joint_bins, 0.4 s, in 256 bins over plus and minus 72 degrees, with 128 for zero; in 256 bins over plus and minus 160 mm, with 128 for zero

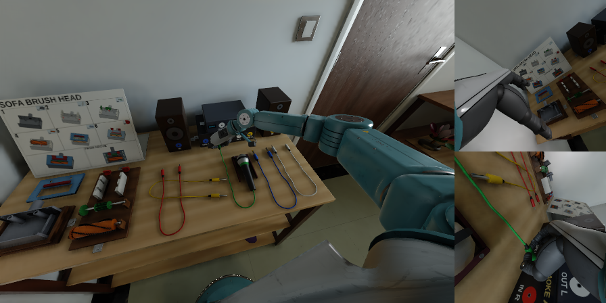R joints 77 40 -82 73 97 -38 -69, 634 -190 32, 42 -6 -91, 13 99 0, 3, tips 18 34 106, 18 59 108, 7 45 63. L joints 102 73 -39 113 88 -109 36, 418 379 418, 0 0 -100, -100 0 0, 96, tips 15 12 123, 21 -106 124, 4 -106 125. Torso joints 257. Base. Head -23 47. Camera 162 -31 531, 63 -27 -73, -39 -92 0

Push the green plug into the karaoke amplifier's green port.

128 128 128 128 129 127 127 0 128 128 128 128 128 128 128 128 128 128 128 128 128 128 128 128 255 128 128 128 128 128 128 128 128 128 128 128 128 128 128 128
